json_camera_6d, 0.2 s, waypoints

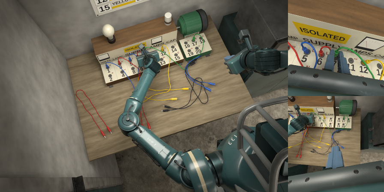R 317 -138 864, -17 -17 97, 83 -55 5, 0. L 3 -233 1251, -17 -46 87, 95 -30 3, 11. Base. Camera 2051, -8 -33 -94
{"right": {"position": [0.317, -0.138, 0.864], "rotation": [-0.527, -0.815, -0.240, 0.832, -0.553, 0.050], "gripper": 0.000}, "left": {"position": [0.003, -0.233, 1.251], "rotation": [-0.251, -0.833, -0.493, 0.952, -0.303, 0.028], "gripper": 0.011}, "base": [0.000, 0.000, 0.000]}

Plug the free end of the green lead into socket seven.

{"right": {"position": [0.317, -0.138, 0.864], "rotation": [-0.527, -0.815, -0.240, 0.832, -0.552, 0.049], "gripper": 0.000}, "left": {"position": [0.008, -0.231, 1.257], "rotation": [-0.250, -0.833, -0.493, 0.953, -0.303, 0.028], "gripper": 0.000}, "base": [0.000, 0.000, 0.000]}
